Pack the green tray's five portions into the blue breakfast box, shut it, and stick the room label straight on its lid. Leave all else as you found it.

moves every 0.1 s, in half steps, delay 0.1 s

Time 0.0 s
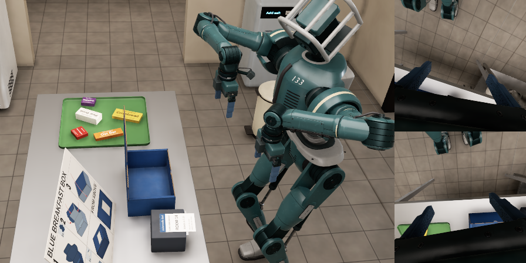C539 R548769623500600500532500405110e528724694 L580778552500600500532500405110e644706517

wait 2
L500498496
L500496491499498502500
L499492484500496504500
L500490478500494504500e522506500
L501488473500494504500e524504501
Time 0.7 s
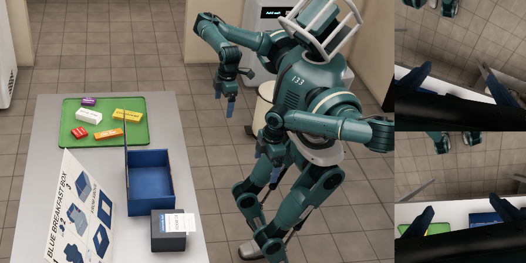C539 R548769623500600500532500405110e528724694 L580777549498600500534501406110e646708516

L502486471500494504500e528510499
L503486468502492505500e531518496
L504484462501492507500e536522496
L504484462503492508500e536526496
L506486463503494506500e534530495
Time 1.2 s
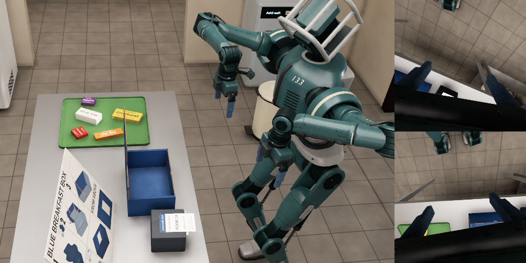C539 R548769623500600500532500405110e528724694 L581773541492600501540504408110e654711516

L506488463505494507500e532536494
L505490464505494507500e531542493
L503492468505496507500e527546492
L502494471507500508500e520546492
L500496475507502508500e514550491
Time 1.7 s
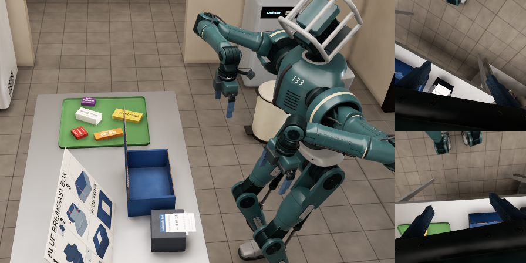C539 R548769623500600500532500405110e528725694 L582770531485599506543512411110e663722514

L497500480508504506500e506554489
L492502485509506505500e497548489
L488500489506508505500e486548488
L485500494504512505500e482548486
L482500500504514505500e475542487
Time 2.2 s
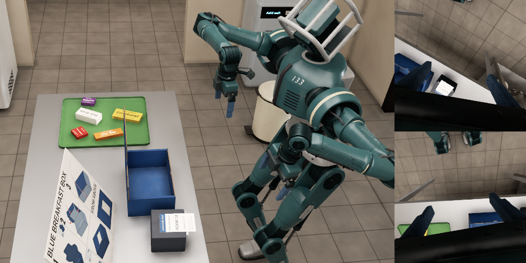C539 R548769623500600500532500405110e528724694 L580770527480597514537521410110e664736511

L479498500503514504500e470536489
L476496503501516503500e464532490
Re502496501 L475492505501518503500e460522490
L474492507499518502500e462516491
Re502498501 L474486507497518501500e456510493
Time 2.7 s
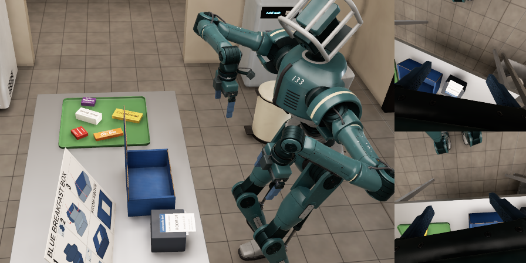C539 R548769623500600500532500405110e528724695 L573769528480596520520524405110e653746508

L476486508496516500500e459502492
L478486507495516502500e464500495
L480486508493514501500e467496494
L483488507494512499500e471494496
L486488506494510499500e475494496
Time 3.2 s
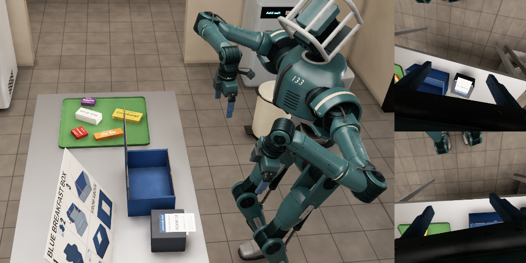C539 R548769623500600500532500405110e528724695 L567765530483597517506519402110e643745507

L487488502496508500500e479494498
L489490503496508500500e482494500
Re498506499 L494494503496506500500e488492501
L496496503
hold
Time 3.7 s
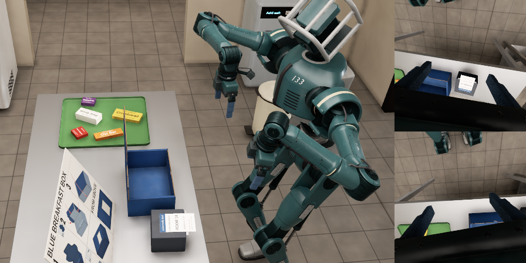C539 R548769623500600500532500405110e528724695 L565763531484598514501515401110e639744507

hold
hold
R492496523500502500500
R485490551500504500500
R475484577500508500500
R470480595500510500500
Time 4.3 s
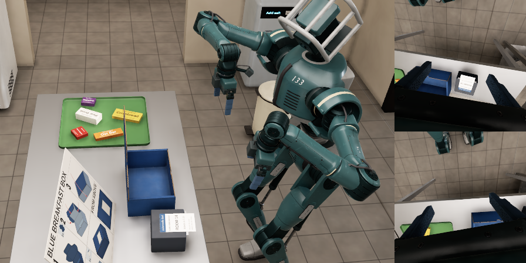C539 R546768630500600500530500405110e529725705 L565762531484598515501515401110e639744507

R469478601500510500500
R469478601500508500500
R468478603501508498500e539508597
R468480603501510498500e545510594
R468480603500510500500e550514585
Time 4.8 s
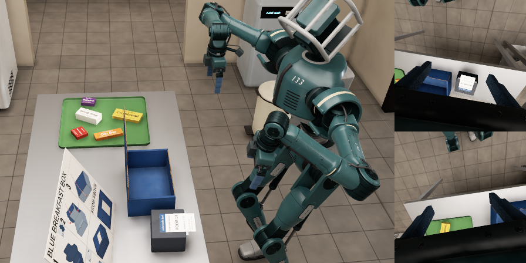C539 R537762657500600500521499402110e538728732 L565762531484598515501515401110e639744507

R466480602502510501500e552514577
R467478600502510501500
R469480597503510499500
R477486574501506498500
R484490548500504500500
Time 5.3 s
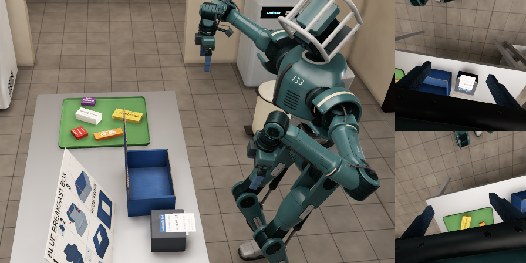C539 R529757682500600500513500401110e549732748 L565762531484598515501515401110e639744507

R491494525
hold
hold
hold
L500500500500502500500
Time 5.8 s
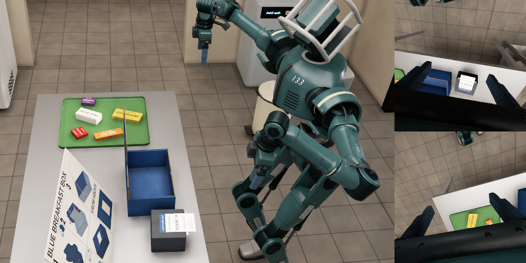C539 R527756688500600500511500401110e553733751 L565762531484598515501515401110e639744507

R500502500
R500510500e500508500 L500508500e500508500
R500526500e500522500 L500524500e500524500
R500540500e502534501 L500542500e503534499
R500548500e502540501 L498548499e504538500
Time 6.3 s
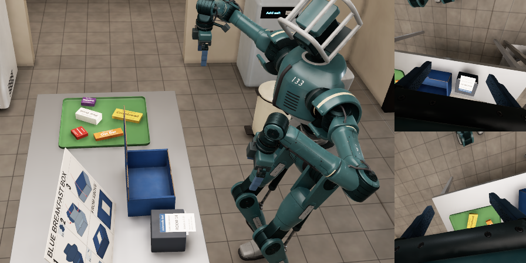C539 R527760688500600500511500401110e553738751 L565766531484598515500515401110e639748507

R500542500e500540500 L500542500e502538501
R500536500e500538500 L500536500e498538499
R500536500e499536497 L500538500e498540499
R500540500e499538497 L500540500e498540499
R500536500e497538496 L500536500e498538499
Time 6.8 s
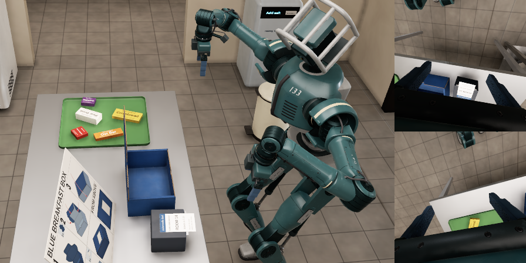C539 R527771688500600500511500401110e553748752 L565778531484598515500515401110e639759507

R500524500e496534495 L500524500e496534500
hold
hold
hold
hold
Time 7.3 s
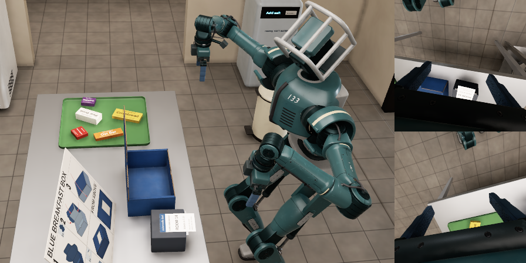C539 R527775688500600500511500401110e553753751 L565782531484598515500515401110e639763507

hold
R500502500 B502500500
B509499501
B522499503
B535498504
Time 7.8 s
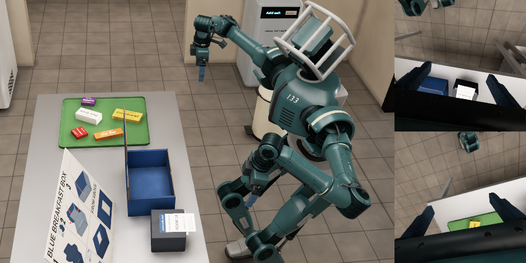C539 R525775688500600500511500401110e551753751 L563782530484598515500515401110e638763506

B546498505
B554497506
B560497507
B563496507
B563497507
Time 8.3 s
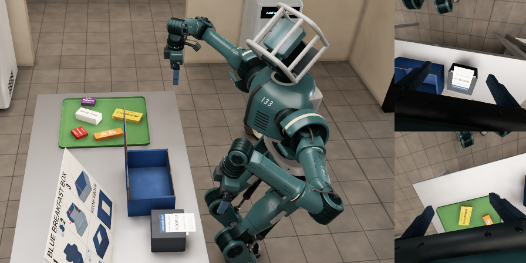C539 R494775676500600500514500401110e517753740 L535782520483598514503515401110e610763498

B560497507
B555497506
B547497505
B538498504
B526499503
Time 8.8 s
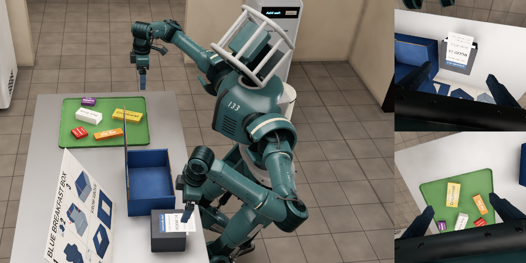C539 R467776667500600500516500401110e492753731 L512782511483598514505515401110e589763491

B513499502
hold
hold
hold
hold
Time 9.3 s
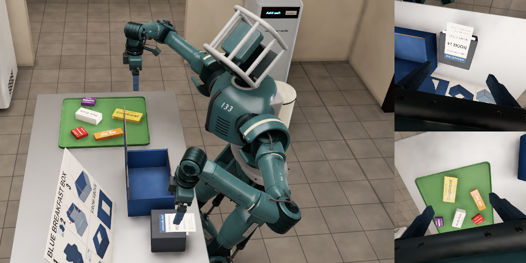C539 R463775665500600500516500401110e485753729 L509782509483598514505515401110e584763489

hold
hold
R484520487500496500500 L499490502501500489500
R467544473500490500500 L497480505503500477500
R453560464500486500500 L494476508506500471500e442478503
R450566462500484500485 L496478507506500471500e463446505
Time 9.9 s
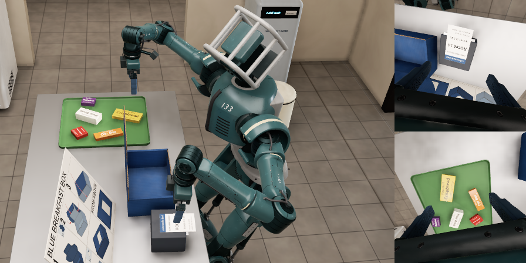C539 R458781661500600500521500402110e482755726 L508779510494599516507516402110e575761489

R447574459502484501500 L501476507503502472500e470428509
R445578458501484503464 L500476504502500474500e477428513
R444582457499482502500 L499486502502500483500e488452510
R445582458499482502470 L500494500
R454570462499486502500 L500500500500500500500
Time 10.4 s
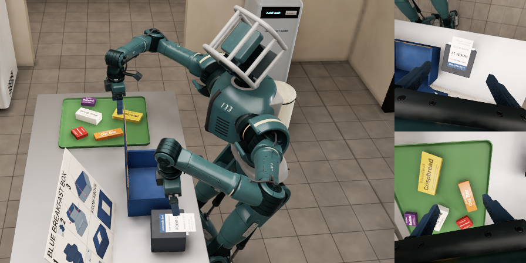C539 R443802649501600500536500407077e473760715 L508774511514597519510517402110e570747491

R467552473499490502500
R481528485
R494508495
hold
hold
